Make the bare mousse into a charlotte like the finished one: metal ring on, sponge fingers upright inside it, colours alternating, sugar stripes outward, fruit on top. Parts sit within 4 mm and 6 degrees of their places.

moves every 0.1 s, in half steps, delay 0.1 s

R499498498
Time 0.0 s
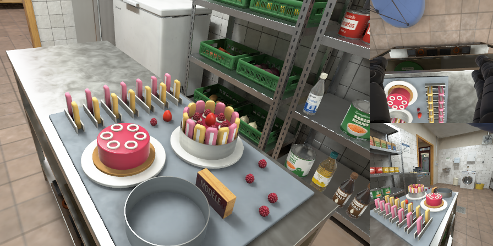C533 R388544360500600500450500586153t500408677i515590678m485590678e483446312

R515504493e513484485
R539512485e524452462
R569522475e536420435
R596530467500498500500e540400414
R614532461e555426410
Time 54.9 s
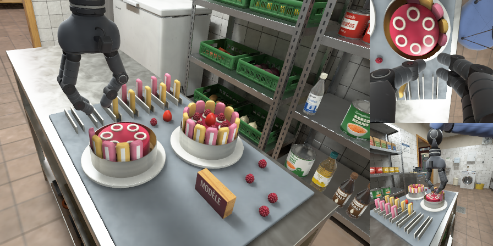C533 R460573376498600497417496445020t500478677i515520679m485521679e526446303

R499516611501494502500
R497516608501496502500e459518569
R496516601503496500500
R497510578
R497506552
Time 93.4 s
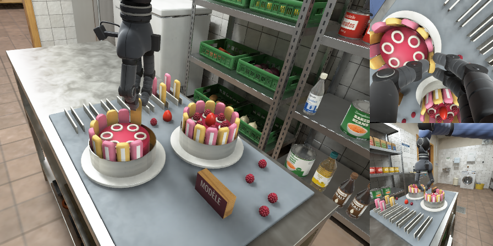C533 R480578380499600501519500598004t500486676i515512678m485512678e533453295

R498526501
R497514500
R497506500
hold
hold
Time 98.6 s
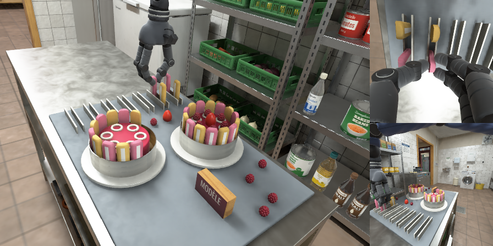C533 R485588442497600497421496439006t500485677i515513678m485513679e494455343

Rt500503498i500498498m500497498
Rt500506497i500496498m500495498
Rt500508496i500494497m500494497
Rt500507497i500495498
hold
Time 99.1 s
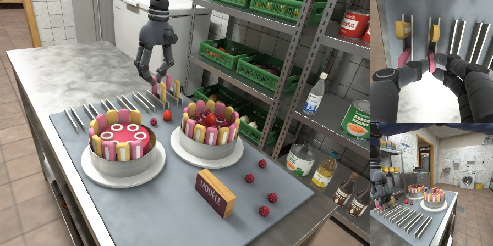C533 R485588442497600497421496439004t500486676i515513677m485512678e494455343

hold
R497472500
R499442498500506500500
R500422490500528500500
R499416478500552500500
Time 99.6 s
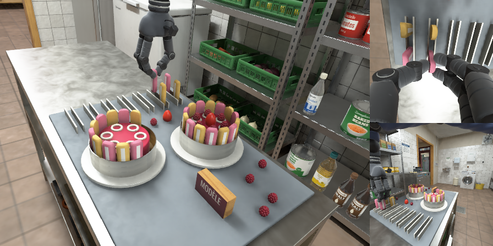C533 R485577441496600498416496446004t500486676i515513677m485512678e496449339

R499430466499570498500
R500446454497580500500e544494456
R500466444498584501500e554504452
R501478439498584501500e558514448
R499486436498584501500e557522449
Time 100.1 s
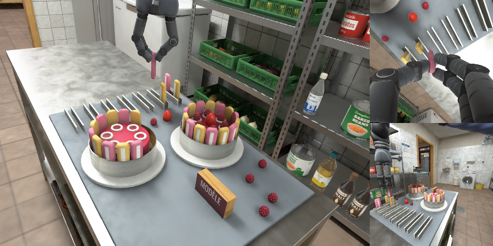C533 R485564428496600502402496519004t500486676i515513677m485512678e510447324

R498492434497584500500e554524449
R499494433497584500500e549526452
R499494436498586501500e545524453
R499494436498584501500e540522454
R500492434498584501500e538522454
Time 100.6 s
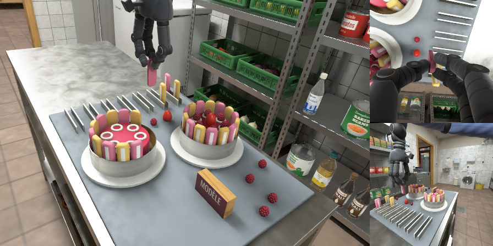C533 R485563410499600504447496585004t500486676i515513677m485512678e525452309

R499494436498584501500e536524455
R498494434496584501500e533522457
R499494436496584501500e524504459
R500494437497582500500e514478459
R499494436498580501500e518484454
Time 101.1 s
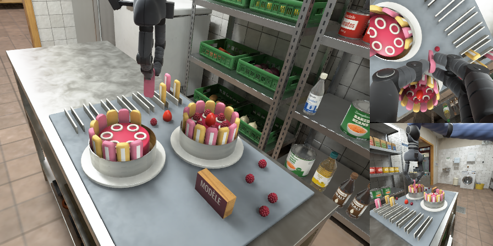C533 R486562392501600503525497597004t500486676i515513677m485512678e532452295

R498496434498578501500e513474455
R500498440498558501500e504458456
R498498448498534501500
R499500468498514501500
R500500490
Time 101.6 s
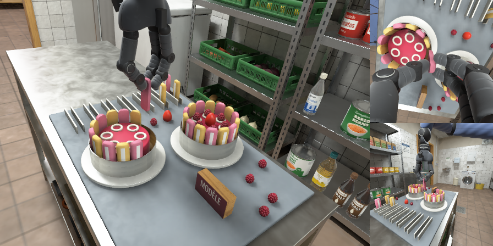C533 R486561377502600503565497576004t500486676i515513677m485512678e535446285

R497500500499500498500
R496498501499500498500
hold
R497508500500496500500e502498496
R499522498501490502500e496488498
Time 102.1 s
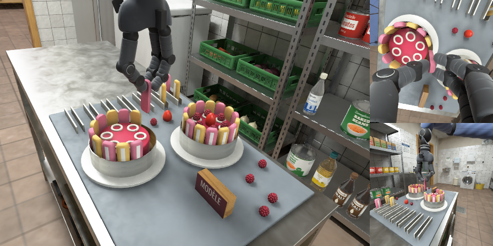C533 R486563377502600502565497576004t500486676i515513677m485512678e535446285

R499534498503488500500e498496501
R497542500502490499500e506520505
R497552500502494499500e510536507
R498558501e512540509
R497552500
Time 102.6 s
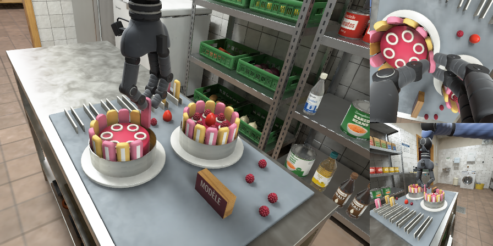C533 R486576377502600503559496581004t500486676i515513677m485512678e535450288

R496540501e514546505
R496528501e514544499
R497516500
R497506500
hold
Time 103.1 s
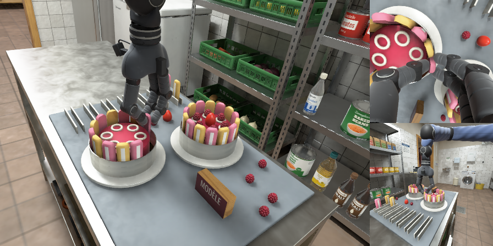C533 R486584377502600504559496581004t500486676i515513677m485512678e537458289

hold
Rt500506498i500496499m500495499
Rt500502499i500498499m500498499
Rt500499500i500501500m500501500
Rt500498500i500502500m500502500
Rt500497500i500503500m500503500
Rt500497500i500503500m500503500
Rm500503500
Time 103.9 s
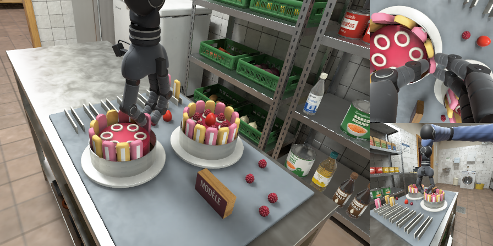C533 R486584377502600504559496581010t500483676i515515678m485515678e537458289

Rt500498500i500502500m500503500
R497496500
R497474500
R498448501500498500500t500499500i500501500
R499438516500476500500e491462494
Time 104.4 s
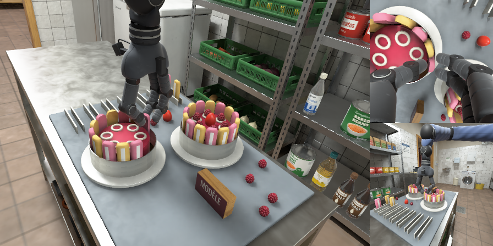C533 R486580377502600504558496581015t500481676i515518678m485518678e537455287

R501446534500446500500t500497500i500503500m500502500e481460512
R502470549500428500500e480472523
R503494553500420500500e480488533
R506504554500414500500e477492540
R504504555500412500500e476490541
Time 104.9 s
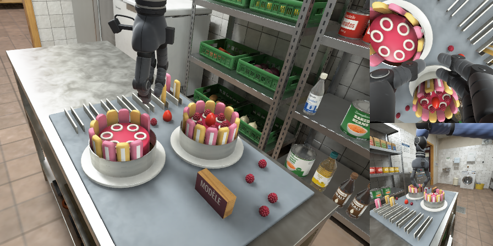C533 R488572388499600504503496600020t500478676i515520678m485520678e531447295

R504504555502412499500e473490543
R503506553502410499500e471490545
R503506553502410499500e466488548
R502506556503412500500e462486549
R504504555503412500500e459486551
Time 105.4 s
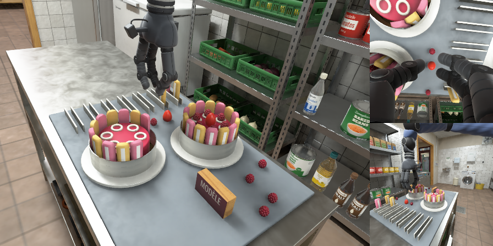C533 R490574403496600502426496567020t500478676i515521678m485520678e521442308

R504504555502410499500e454484552
R504506555503410498500e450486556
R502506556503412500500e447488556
R502504556503412500500
R504506555502412499500
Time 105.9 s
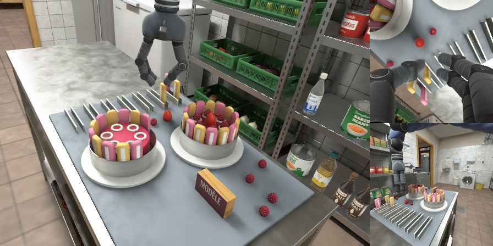C533 R491576419495600499401495487020t500478676i515521678m485520678e506437323

R503506553502428499500
R503504553503450498500e470526543
R502502536503474498500e491530524
R500500513502492499500
hold
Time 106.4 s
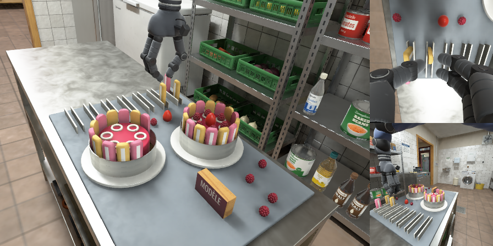C533 R493578431497600497419496441020t500478676i515521678m485520678e498440333

R496496498
R496498498500500500500
hold
R497506500
R497526500500498500500e515538506
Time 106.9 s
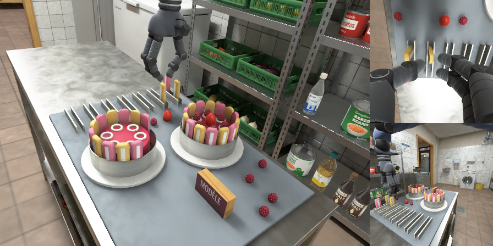C533 R493578431497600498420496441020t500478676i515521678m485520678e498441333

R499540498500496500500e523556507
R500542497
R497528500
R496512501
hold
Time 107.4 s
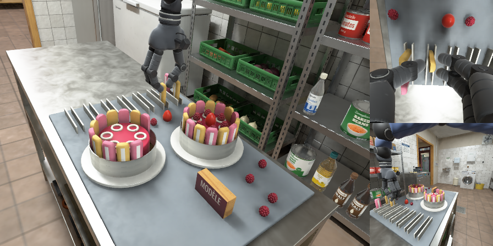C533 R493588431496600497421496439020t500478676i515521678m485520678e502449334

hold
Rt500504500i500496500m500495500
hold
Rt500504500i500496500m500495500
Rt500504500i500496500m500495500
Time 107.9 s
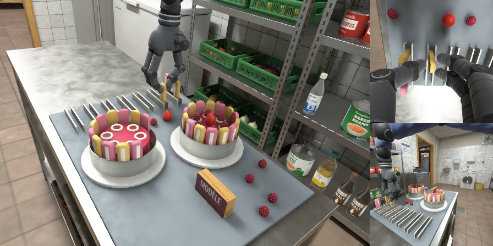C533 R493588431497600497421496439013t500481676i515518678m485516678e502449334

Rt500504500i500496500m500495500
Rt500504500i500496500m500495500
Rt500501501i500496501m500499500
Rt500499500i500496500
Rt500503499i500499499m500497499
